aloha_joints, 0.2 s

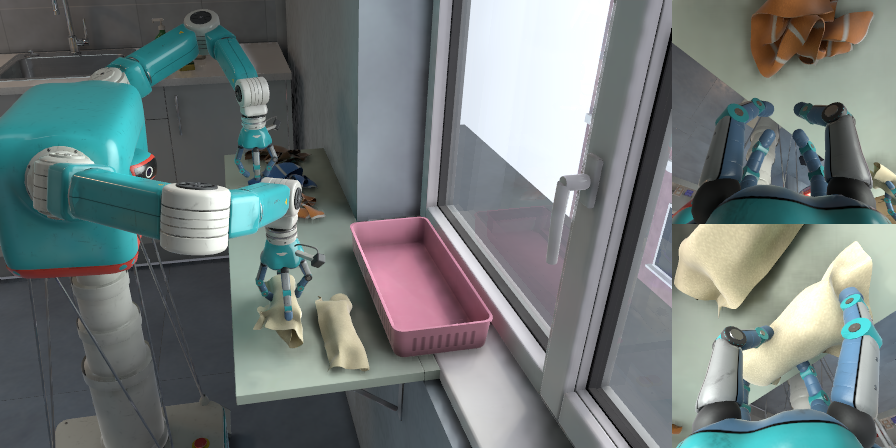R joints 83 68 -88 117 89 -72 -114, 408 -260 71, -1 0 -100, -100 0 1, 37, tips 0 -24 123, 76 0 122, 0 26 124, -75 0 122. L joints 104 65 -100 121 -78 69 72, 388 212 138, -2 0 -100, 100 -1 -2, 34, tips 0 24 123, 24 0 123, 0 -24 123, -24 0 123. Torso joints 383. Base. Camera 335 -1285 768, 15 87 -47, 98 -18 -1
[1.817, 1.127, -1.743, 2.118, -1.363, 1.198, 1.255, 0.27, 0.000, 0.024, 0.123, 0.024, 0.000, 0.123, 0.000, -0.024, 0.123, -0.024, 0.000, 0.123, 1.447, 1.180, -1.541, 2.042, 1.553, -1.260, -1.989, 0.29, 0.000, -0.024, 0.123, 0.076, 0.000, 0.122, 0.000, 0.026, 0.124, -0.075, 0.000, 0.122, 0.383, 0.000, 0.000, 0.000]

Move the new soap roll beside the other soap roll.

[1.816, 1.127, -1.743, 2.118, -1.364, 1.197, 1.255, 0.27, 0.000, 0.024, 0.123, 0.024, 0.000, 0.123, 0.000, -0.024, 0.123, -0.024, 0.000, 0.123, 1.412, 1.270, -1.542, 2.040, 1.554, -1.243, -2.085, 0.18, 0.000, -0.004, 0.114, 0.076, 0.000, 0.122, 0.000, -0.001, 0.110, -0.075, 0.000, 0.122, 0.383, 0.000, 0.000, 0.000]
